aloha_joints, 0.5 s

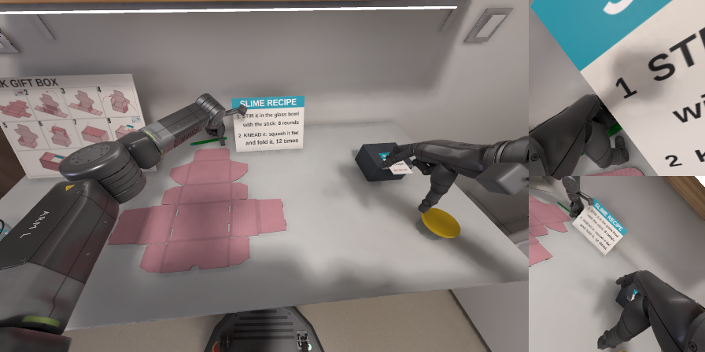R joints 89 93 -56 139 84 -71 36, 378 -305 970, 8 2 -100, 97 23 9, 96, tips 15 -11 123, 24 104 125, 6 104 126, -10 40 66, -22 39 60. L joints 91 15 -86 45 53 -62 55, 749 166 796, 0 0 -100, -96 -28 0, 19, tips 17 -23 106, 17 -71 107, 6 -44 74, -10 -40 66, -22 -39 60. Torso joints 188. Base. Head -1 41. Camera 153 -3 1267, 64 -1 -77, -2 -100 0
[1.585, 0.258, -1.500, 0.788, 0.933, -1.079, 0.959, 0.20, 0.017, -0.023, 0.106, 0.017, -0.071, 0.107, 0.006, -0.044, 0.074, -0.010, -0.040, 0.066, -0.022, -0.039, 0.060, 1.547, 1.616, -0.972, 2.422, 1.474, -1.235, 0.630, 1.00, 0.015, -0.011, 0.123, 0.024, 0.104, 0.125, 0.006, 0.104, 0.126, -0.010, 0.040, 0.066, -0.022, 0.039, 0.060, 0.188, 0.000, 0.000, 0.000, -0.015, 0.715]

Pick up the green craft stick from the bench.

[1.585, 0.259, -1.499, 0.788, 0.934, -1.080, 0.958, 0.13, 0.017, -0.028, 0.106, 0.017, -0.066, 0.108, 0.006, -0.043, 0.075, -0.010, -0.040, 0.066, -0.021, -0.039, 0.060, 1.547, 1.617, -0.972, 2.422, 1.475, -1.236, 0.630, 1.00, 0.015, -0.011, 0.124, 0.024, 0.104, 0.125, 0.006, 0.105, 0.126, -0.010, 0.040, 0.066, -0.021, 0.039, 0.060, 0.188, 0.000, 0.000, 0.000, -0.016, 0.715]
